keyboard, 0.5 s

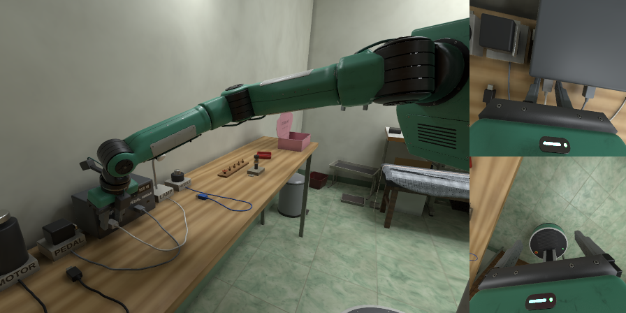R 549 107 1075, 0 100 0, 97 0 25, 110. L -339 365 553, -30 94 17, 49 0 87, 31. Base. Camera 1216, 0 30 95, 100 0 0

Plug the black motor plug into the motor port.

L> d5 r17 s8 z9
